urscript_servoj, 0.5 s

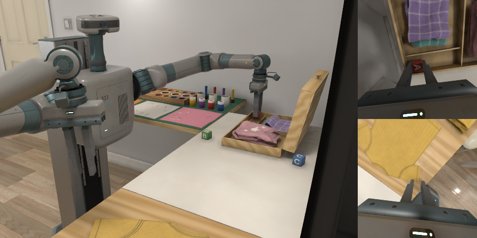R joints 125 76 -93 119 -70 110 -74, 434 -444 182, 8 0 -100, -86 -50 -7, 24. L joints 116 75 -110 92 -83 95 16, 533 584 43, 0 0 -100, 0 -100 0, 33. Torso joints 465. Base. Camera 980 -897 549, -49 80 -33, 85 52 -1
servoj([2.1878, 1.3288, -1.6189, 2.0682, -1.2179, 1.9135, -1.2986]) # right
rq_move(207) # right
servoj([2.0253, 1.3167, -1.9202, 1.6139, -1.4550, 1.6508, 0.2861]) # left
rq_move(190) # left
set_torso([0.465])
set_base([0.000, 0.000, 0.0000])

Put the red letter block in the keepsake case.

servoj([2.0021, 1.3221, -1.9235, 1.6204, -1.4634, 1.6225, 0.2850]) # left
rq_move(210) # left
